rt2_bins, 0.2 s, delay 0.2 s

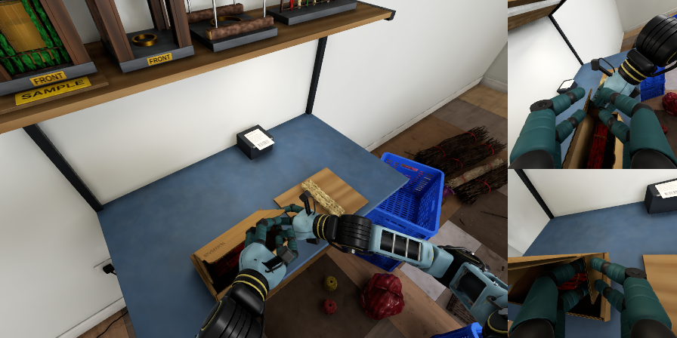R 528 -154 141, 80 30 -53, 18 -95 -26, 0, tips 18 -11 129, 19 5 127, -19 9 129, -19 -6 127. L 449 -80 265, 48 -82 -31, -82 -30 -48, 20, tips 19 18 131, 19 -18 131, -19 -18 131, -19 18 131. Base. Camera 271 112 743, 55 -40 -74, -58 -81 0

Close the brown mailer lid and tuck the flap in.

0 128 128 128 128 128 128 255 128 128 128 128 128 128 128 128 128 128 128 128 139 130 135 138 107 113 208 128 128 128 128 128 128 128 128 128 128 128 128 128 128 128
